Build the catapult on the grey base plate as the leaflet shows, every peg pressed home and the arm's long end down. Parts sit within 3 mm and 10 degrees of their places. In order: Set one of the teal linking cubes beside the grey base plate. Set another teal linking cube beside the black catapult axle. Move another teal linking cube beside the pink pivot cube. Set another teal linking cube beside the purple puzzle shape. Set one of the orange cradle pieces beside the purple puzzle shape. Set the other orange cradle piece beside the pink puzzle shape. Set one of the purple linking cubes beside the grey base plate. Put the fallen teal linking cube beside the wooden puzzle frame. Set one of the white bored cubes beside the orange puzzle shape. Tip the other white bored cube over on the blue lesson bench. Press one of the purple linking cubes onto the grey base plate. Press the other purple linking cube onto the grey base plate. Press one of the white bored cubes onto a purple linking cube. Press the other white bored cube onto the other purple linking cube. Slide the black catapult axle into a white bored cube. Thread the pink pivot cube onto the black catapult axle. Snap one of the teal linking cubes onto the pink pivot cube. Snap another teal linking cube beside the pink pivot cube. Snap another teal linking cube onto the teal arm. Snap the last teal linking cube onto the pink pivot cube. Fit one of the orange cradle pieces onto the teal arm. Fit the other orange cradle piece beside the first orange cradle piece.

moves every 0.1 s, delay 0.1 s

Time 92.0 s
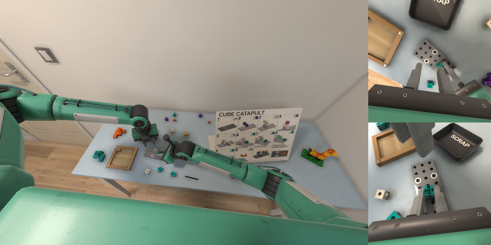C550 R465674336433569528538499593019e586637285 L454654339500600500596500528032e370564316 E506550

hold
R500507499499501498500
hold
hold
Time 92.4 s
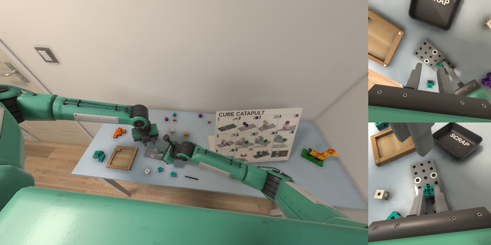C550 R464674336434569528539499592019e586637284 L454654339500600500596500528032e370564316 E506550

hold
R501503499505500497500
R502500499511499495500
R501502499513499493500
R501503499513500493500
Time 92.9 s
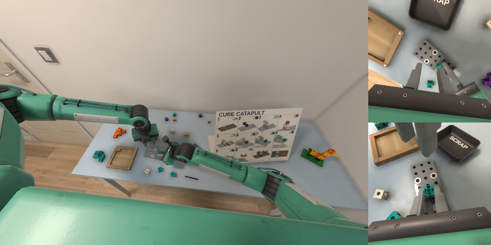C550 R465673336435569533539492592019e586638283 L454654339500600500596500528032e370564316 E506550

R501504499508500494500
R502504500
R502502500499500498500
R502499500498500499500e501494508
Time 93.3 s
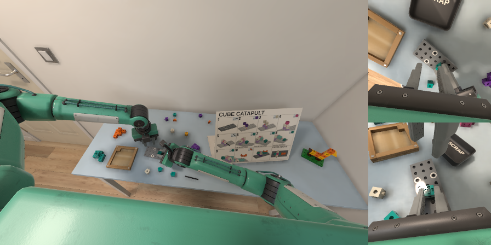C550 R465673336438567541538480590019e585640281 L454654339500600500596500528032e370564316 E506550

R500493501494500502500e502492511
R501492500490500504500
R501495499489500505500
R501497500490500505500
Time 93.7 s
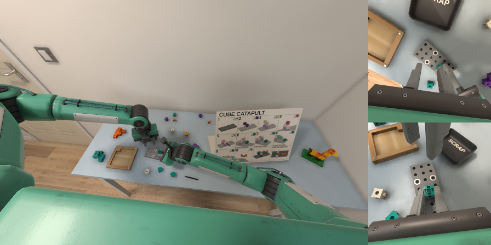C550 R465672336437570535538489592019e586637284 L454654338500600500596500528032e371564316 E506550

R501498500494500503500
hold
hold
hold
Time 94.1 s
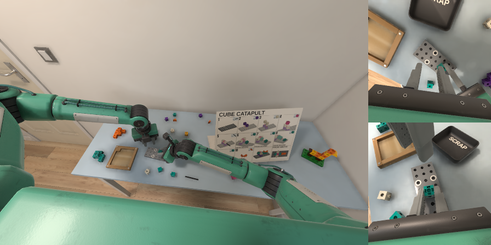C550 R465671336434570528539499592019e587636285 L454654338500600500596500528032e370563316 E506550

hold
hold
R500500498
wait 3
R505489497497503502500
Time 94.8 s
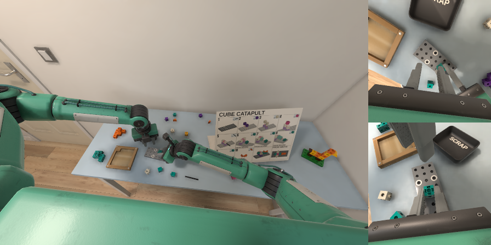C550 R465671336434570528539499592019e587636285 L454654338500600500596500528032e371564316 E506550

R512480495492508504500
R522479492485515506500
R529483488478521508500
R533487486476524509500
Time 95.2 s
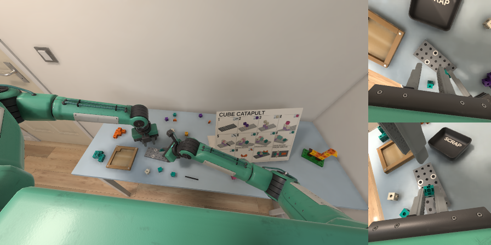C550 R470665334434570528550512586019e591637281 L454654338500600500596500528032e371564316 E506550

R534490486475525510500
R534493486475525510500
R534495487475524509500
R534497487476524509500
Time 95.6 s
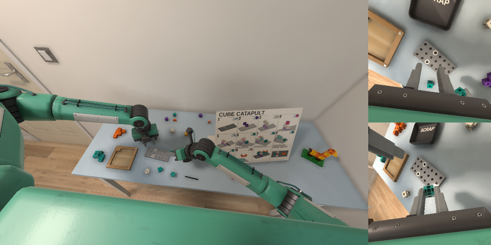C550 R484660328434571526572548551019e598642267 L454654338500600500596500528032e370564316 E506550

R534499486476525509500
R533500486475525508500
R533500486475525508500
R534501486475525508500e513500468
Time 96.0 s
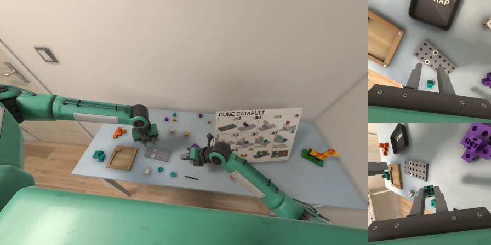C550 R499660323435572524574567500019e604645252 L454654338500600500596500528032e370564316 E506550

R534503486476525508500e513499468
R534504486476525508500e511499468
R533505486475525508500
R533505486475526508500
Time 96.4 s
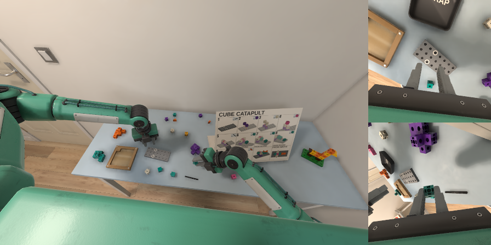C550 R512661317435572523559567455019e609645237 L454654338500600500596500528032e370564316 E506550

R533507486476526508500
R533508486476525507500
R533509486476525507500
R532511487476525507500
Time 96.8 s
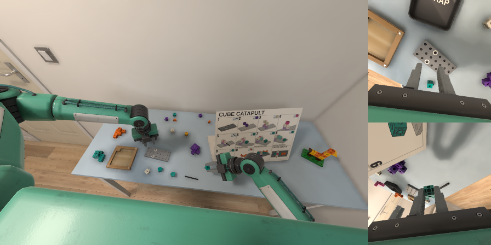C550 R528664311435573521521544412019e613644223 L454654339500600500596500528032e370564316 E506550

R531514488477524506500
R527515489480521505500
R521515491484517504500
R512517494491510502500
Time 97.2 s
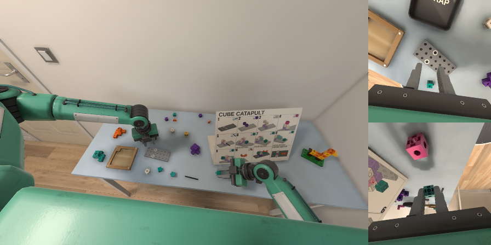C550 R541669306435574519484511402019e614641211 L454654339500600500596500528032e370564316 E506550

R504518497496504501500
R501512499
hold
hold
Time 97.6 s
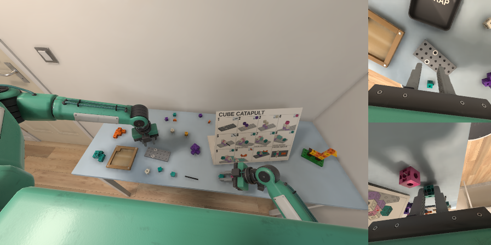C550 R544676305435574519474502403019e612641207 L454654339500600500596500528032e370564316 E506550

hold
hold
hold
R499499500
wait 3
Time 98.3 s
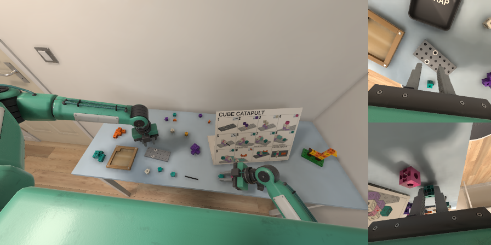C550 R544676305435574519475502403019e612641207 L454654339500600500596500528032e370564316 E506550

R500500499
R500502499
R500503499
R500503499
R500499499
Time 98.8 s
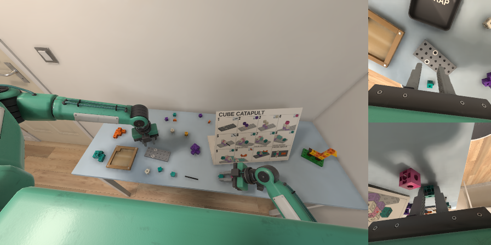C550 R544677305435574519475502403019e612641207 L454654339500600500596500528032e370564316 E506550

hold
hold
hold
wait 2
R500500500500500500513 L500499499500500500508
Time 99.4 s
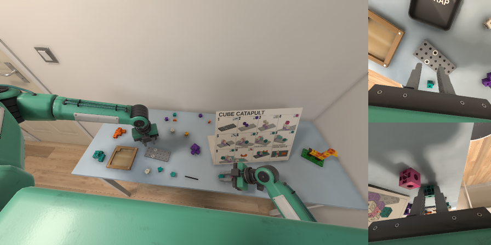C550 R544677305435574519475502403019e612641207 L454654339500600500596500528032e370564316 E506550

hold
R500499499
hold
R502496498 L502500504501500500500
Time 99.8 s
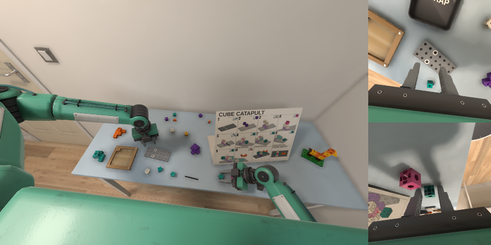C550 R544677305435574519475502403032e612641207 L454654339500600500596500528040e370564316 E506550

R507490497 L506503515502501500500
R510486497 L511506529504503500500
R510486497 L516508542508506500500
R507489497 L520509550511507500500
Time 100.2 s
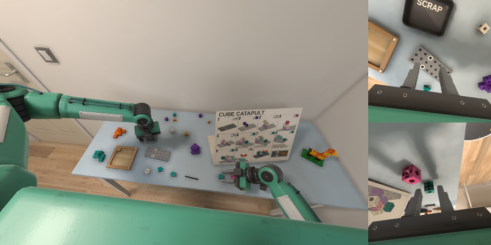C550 R547673304435574519474502403032e614640207 L457656346500600503597499526040e374565319 E506550

L520509554513508500500e528503519
R501498499 L520510555514510500500
L520509555515511501500
L521509555516510502500
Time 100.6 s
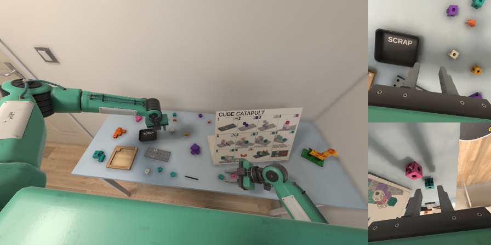C550 R549670304435574519474502403032e616638206 L465660369501598521599496513040e385567327 E506550

L521509556516509502500
L520508554514509502500
L519508552512508502500e534511512
L517507546510506502500e534510511
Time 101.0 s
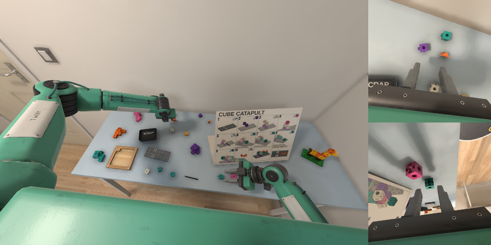C550 R549670303435574519474502403032e616638206 L474665393503591540600498498040e398572333 E506550

L513505534507503501500e526508507
L508503521504502500500
L503500509502501500500
hold
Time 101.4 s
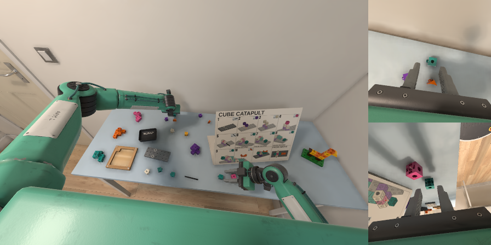C550 R548671303435574519474502403032e616638206 L480668408504587549600500492040e409575336 E506550

R499499499
hold
hold
L500510503500500499500
L501521506500500498500
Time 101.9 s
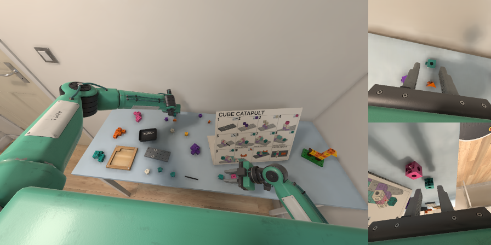C550 R548670303435574519474502403032e616638206 L481668409504587550600500492040e410575336 E506550

L502523507
L501517508
L500509504
hold
